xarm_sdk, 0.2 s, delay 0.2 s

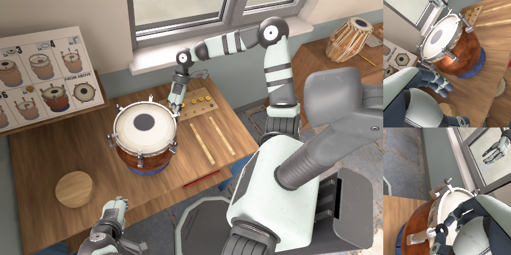R 442 -198 294, -5 -1 -100, -13 99 -1, 7, tips 15 25 91, 15 51 92, 6 37 54, -8 35 49. L 397 242 322, -3 -1 -100, -51 86 0, 43, tips 13 -12 105, 20 -67 105, 5 -67 105, -8 -34 55. Base. Camera 246 316 1012, 13 -54 -83, -90 -42 13
right.set_servo_cartesian([442.3, -197.7, 293.8, -179.7, -2.7, -172.5])
right.set_gripper_position(76)
right.move_thumb(14.7, 24.5, 90.6)
right.move_index(14.9, 51.2, 91.9)
right.move_middle(5.5, 37.5, 53.8)
right.move_ring(-8.0, 35.1, 48.6)
left.set_servo_cartesian([397.1, 241.7, 322.2, 179.9, -1.7, -149.6])
left.set_gripper_position(456)
left.move_thumb(12.9, -11.6, 104.7)
left.move_index(19.8, -67.4, 105.1)
left.move_middle(5.0, -67.4, 105.1)
left.move_ring(-8.3, -33.5, 55.1)
base.move(0.0, 0.0, 0.0)

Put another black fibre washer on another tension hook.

right.set_servo_cartesian([438.4, -200.3, 286.7, -179.5, -5.1, -172.6])
right.set_gripper_position(0)
right.move_thumb(15.4, 28.3, 89.2)
right.move_index(15.4, 46.1, 89.7)
right.move_middle(5.5, 37.5, 53.7)
right.move_ring(-8.0, 35.2, 48.5)
left.set_servo_cartesian([397.0, 241.6, 322.3, 179.9, -1.8, -149.6])
left.set_gripper_position(455)
left.move_thumb(12.8, -11.8, 104.6)
left.move_index(19.8, -67.6, 105.1)
left.move_middle(4.9, -68.0, 105.2)
left.move_ring(-8.3, -33.5, 55.2)
